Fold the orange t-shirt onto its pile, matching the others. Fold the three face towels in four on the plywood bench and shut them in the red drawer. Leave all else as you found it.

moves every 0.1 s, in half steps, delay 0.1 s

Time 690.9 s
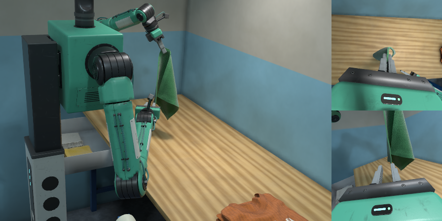C522 R494664676508501600600500492024e483685531 L507609714548587515531499405003e418595764

hold
hold
hold
R499498497
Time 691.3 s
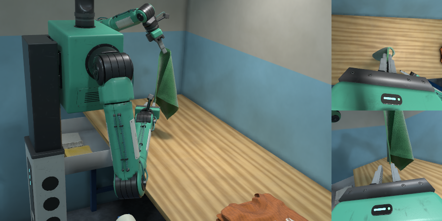C522 R495664676509500600600500491024e483685531 L508609713548587515531499405003e418595764

hold
hold
hold
hold
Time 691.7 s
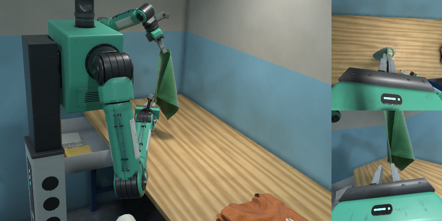C522 R495664676508501600600500492024e483685530 L508609713548587515531499405003e418595764

hold
hold
hold
hold
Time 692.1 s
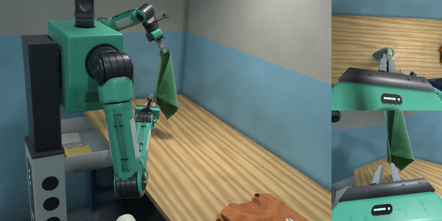C522 R495664676508501600600500492024e483685530 L508609714548587515531499405003e418595764

hold
hold
hold
hold
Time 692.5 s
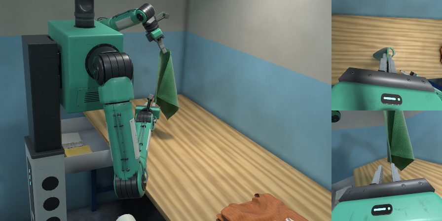C522 R495664676508501600600500492024e483685530 L508609713548587515531499405003e418595764

hold
R505506512
R511514526
R513516534
R513518534
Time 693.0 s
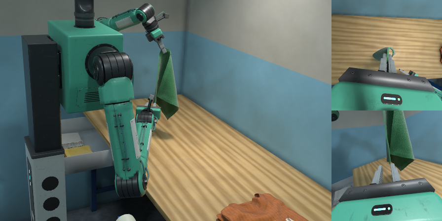C522 R496666679508500600600500492024e484685533 L508609713548587515531499405003e418595764

R511518533
R511514533
R509508534
R504502534
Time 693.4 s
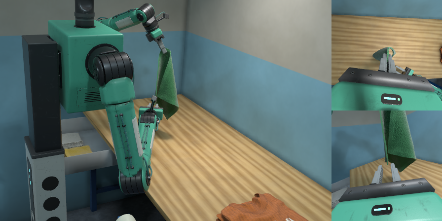C522 R499670687508500600600500492024e486686541 L508609714548587515531499405003e418595764

R503500536
R502500538
R503500536
R502498533
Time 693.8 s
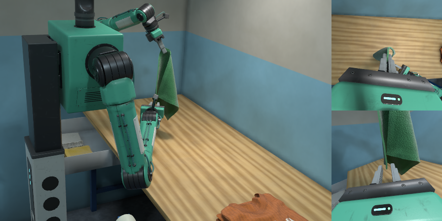C522 R500670696508500600600500492024e487686549 L508609714548587515531499405003e418595764

R501498519
R500498504
hold
hold
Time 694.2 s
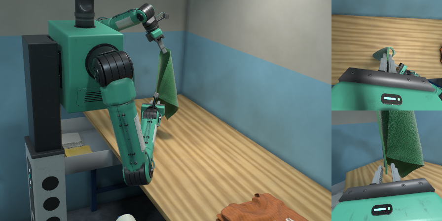C522 R500670701508501600600500492024e488686554 L508609714548587515531499405003e418595764

hold
hold
hold
hold
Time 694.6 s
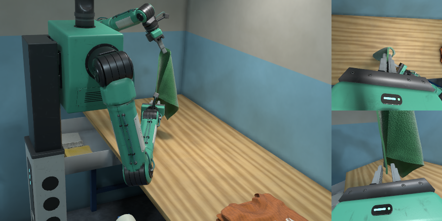C522 R500670701508501600600500492024e488686554 L508609713548587515531499405003e418595764

hold
R499498497502502501494
hold
R499498497500500500500
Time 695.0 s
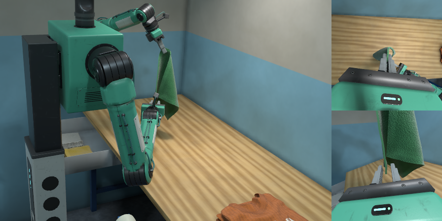C522 R500670701509500600600500491024e487687554 L508609714548587515531499405003e418595764

R499496497
hold
hold
R499498497501500498494
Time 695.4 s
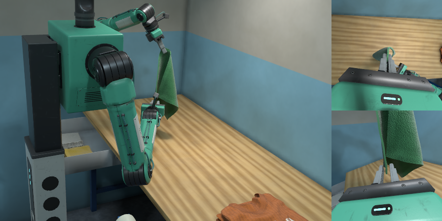C522 R500670701509500600600500491018e487687554 L508609714548587515531499405003e418595764

hold
R499498497500500500496
hold
R499498497500500500495
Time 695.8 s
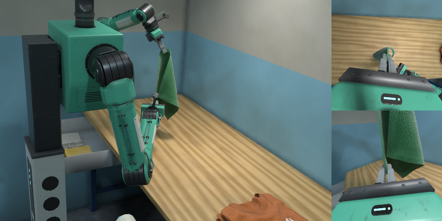C522 R500670701509500600600500491006e487687554 L508609714548587515531499405003e418595764

hold
hold
hold
hold
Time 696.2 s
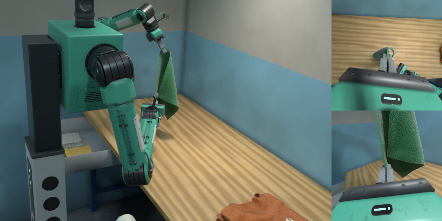C522 R500670701509500600600500491003e487687554 L508609714548587515531499405003e418595764

hold
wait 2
R500498496
hold
hold
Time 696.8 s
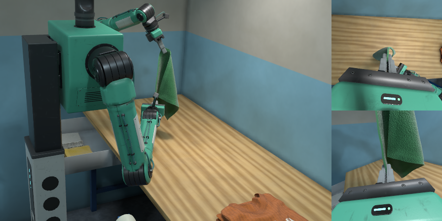C522 R500670701509500600600500491003e487687554 L508609714548587515531499405003e418595764

hold
hold
Re523494499
Re539490499
R502498496e545488497
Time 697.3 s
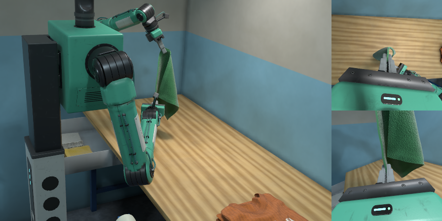C522 R500670700509500600600500491003e489686554 L507609714548587515531499405003e418595764

Re544486499
Re543484501
Re543484501
R499498497e545482501
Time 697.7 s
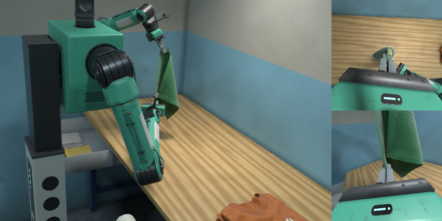C522 R500670700509500600600500491003e498684553 L508609713548587515531499405003e418595764

Re549478502
Re553476504
R500498496502502501500e558472506
Re561466508
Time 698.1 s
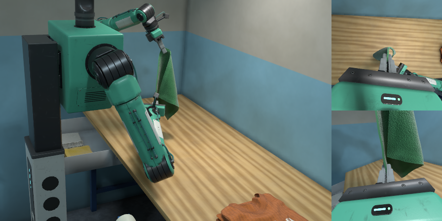C522 R500670701509500600600500491003e507679553 L508609714548587515531499405003e418595764

R501498498e566460513
Re572454518
Re576446523
R500496496e571444525
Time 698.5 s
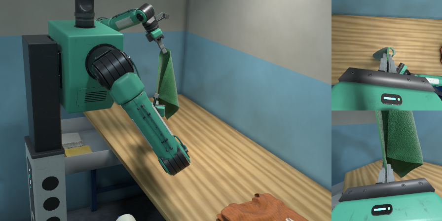C522 R500671701509500600600500491003e521671556 L508609714548587515531499405003e418595764

Re543464517
hold
hold
R499498497
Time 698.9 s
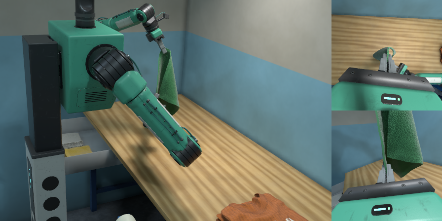C522 R500670700509500600600500491003e530664559 L508609714548587515531499405003e418595764

hold
hold
hold
hold
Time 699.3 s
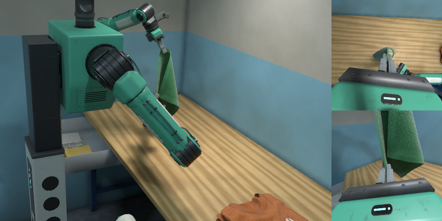C522 R500670700509500600600500491003e530664559 L508609714548587515531499405003e418595764

hold
hold
hold
hold
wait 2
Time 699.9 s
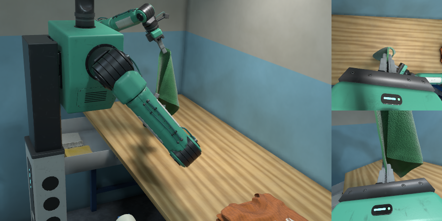C522 R500670700509500600600500491003e530664559 L508609714548587515531499405003e418595764

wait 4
R513492480490502501500 L498500495496488507500
R525488461480504503500 L500502491491476516500
R532488454476504503500e567426486 L502502488489472521500
R533490456476504503500e563424489 L502502488489472521500e541478492
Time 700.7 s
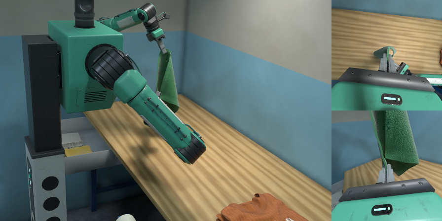C522 R503669697510507599599500490003e536658557 L507610713542590516539498408003e422595763

R530488457476506503500e558424490 L499502490487472520500e529466493
R528488456476506503500 L498502492488472518500
R528486456475506505500 L499504490488472518500
R530488457475504505500 L499504488487472520500
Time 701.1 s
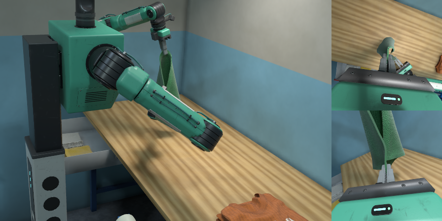C522 R510667688513525596599500486003e548643554 L508611711524596514557497418003e430590762

R531488455476504503500e539422487 L499504488489472521500e513442493
R531488455476504503500e534422487 L499504490488472518500e503428495
R528484456478502502500e530424482 L498504487486472513500e502458496
R522482460481496501500e524426477 L500510484484472509500e506492497
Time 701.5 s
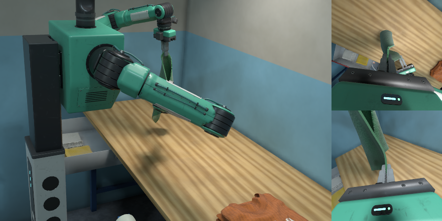C522 R517665679515542589599500484003e556627551 L508612710507599508573500432003e433581760

R521482461483494502500e521422477 L501512485485472508500
R524484460483494502500 L501514485483474507500
R524484460483492502500 L501514485483474507500
R522482460483492502500 L500514484483472507500
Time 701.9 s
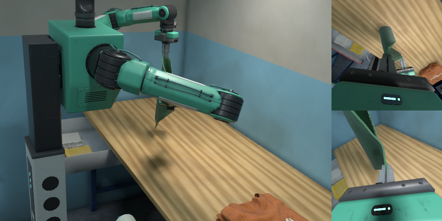C522 R522662670511554584599499487003e561611545 L509615707501600496585498447003e434581760

R522482460483492502500 L500514484485472508500
R520484459483492502500 L500512484485472508500
R522484460481492501500 L500512484483474507500
R522484460481492501500e498408487 L500514484483474507500
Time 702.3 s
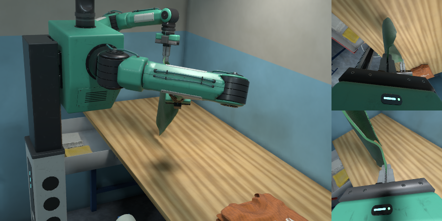C522 R527658662505564577600499494003e562594539 L509618704497599484594498466003e434584760

R522482460483492502500e492400493 L500514484483472507500
R519482460483492502500e489404494 L500514484485472508500
R514482462486486501500 L499518481485472503500
R507482463491480500500e483426489 L496526478485472499500
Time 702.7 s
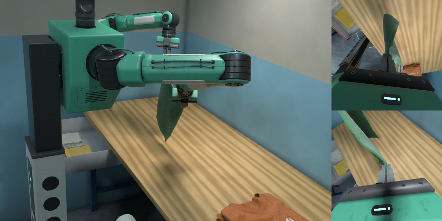C522 R532655653501573568600500499003e561575536 L510622700496596471599500486003e432588761

R503480465496478500500e481438485 L494528477484472496500e477536506
R502480467496478500500e482442488 L494526477484474496500
R505480466494478499500e483452486 L494526477483474498500
R506480467494478499500e487482473 L494526477483472498500
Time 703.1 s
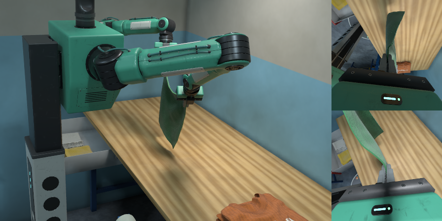C522 R534651646491576564599500514003e557561532 L509628696504592460600498506003e427594762

R504482468496478500500e493520455 L495528475484472496500
R500480466496476500500e496546444 L497528476484472496500
R501482464496476500500e496554444 L495526475486472497500
R503482465496476500500 L495526475486472497500
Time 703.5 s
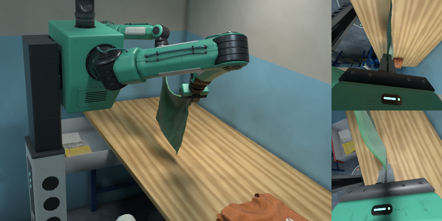C522 R535647639482579559596499529003e554563523 L509634691515586451597497526003e420599763

R505482466496476498500 L494528477484472496500
R503480470496478498500 L495524479484474496500
R499486481497486501500 L495514488489484499500
hold
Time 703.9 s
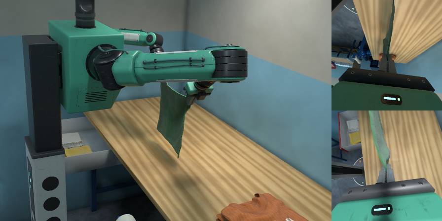C522 R537643632474581553589500545003e552569514 L508640686528580446589499545003e413603764

hold
hold
hold
hold
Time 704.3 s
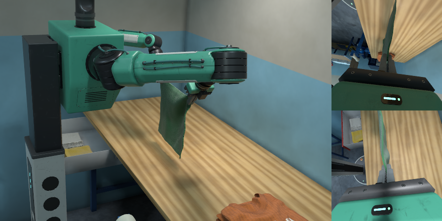C522 R537642632472581552588501547003e552569514 L508641686529579446588500547003e412603764

hold
hold
R497500501
hold
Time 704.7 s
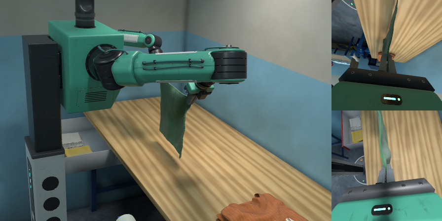C522 R537642632472581552589500547003e552569514 L508641686529579446588500547003e412603764

hold
hold
hold
hold
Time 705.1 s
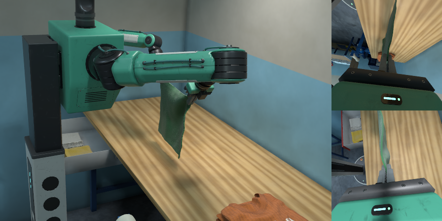C522 R537643632472581552589500547003e552569514 L508641686529579446588500547003e412603764

hold
hold
hold
hold
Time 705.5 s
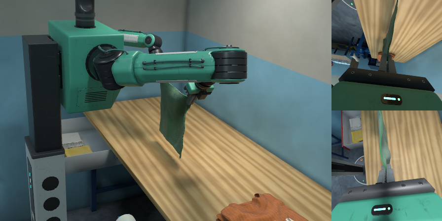C522 R537643632472581552589500547003e552569514 L508641686529579446588500547003e412603764

hold
hold
hold
hold
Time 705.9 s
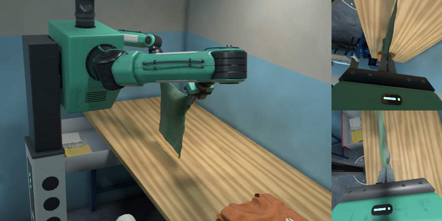C522 R537643632472581552589500547003e552569514 L508641686529579446588500547003e412603764

hold
hold
hold
hold
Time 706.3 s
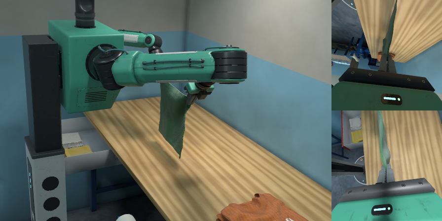C522 R537643632472581552589500547003e552569514 L508641686529579446588500547003e412603764

hold
hold
hold
hold
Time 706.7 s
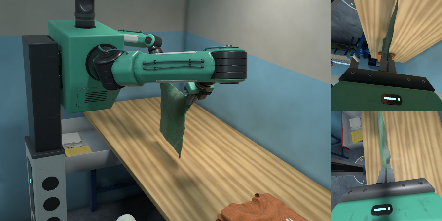C522 R537643632472581552589500547003e552569514 L508641686529579446588500547003e412603764

hold
hold
hold
hold
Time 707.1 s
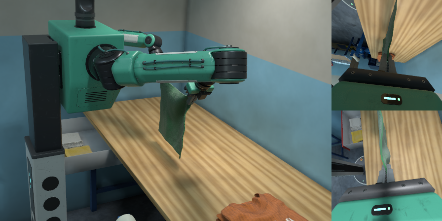C522 R537643632472581552589500547003e552569514 L508641686529579446588500547003e412603764

hold
hold
hold
R486508488 L487510491
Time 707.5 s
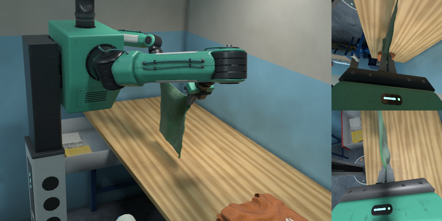C522 R537643632472581552589500547003e552569514 L508641686529579446588500547003e412603764

R475518479 L472522485
R468522476 L467526482
R468522476 L467526482
R469524477 L468526483
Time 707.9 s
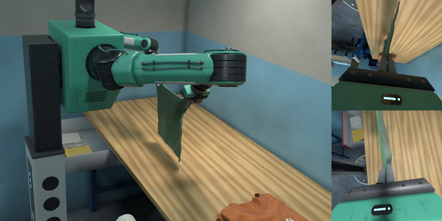C522 R532647628472581552589500546003e552571512 L503645683529579446588500547003e409604764

R472524480e498526487 L469526486
R483524486e500528491 L481524490499500502500
R492524493498500504500 L491526495500500504500
R496524498 L498524499500500504500
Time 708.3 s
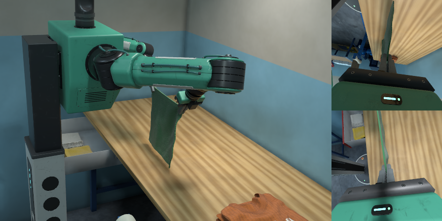C522 R528652625472581552589501546003e551575509 L498651680528579445588501547003e406606764

R500524500498498504500 L501524503498498504500
R511520506497498505500 L511518506497498505500
R523514512495500509500 L521514511496500507500
R529512513495500509500 L530512516495500509500
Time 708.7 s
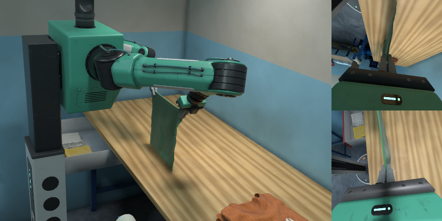C522 R529657626469581550588505547003e552578511 L500656681525579444588505547003e407609763

R531512514495500509500 L532512517495500509500
R528512515495500509500 L530510516495498509500
R526512514496500507500e513510527 L528512515495498509500
R530514516496500507500e513510530 L530514516496500507500
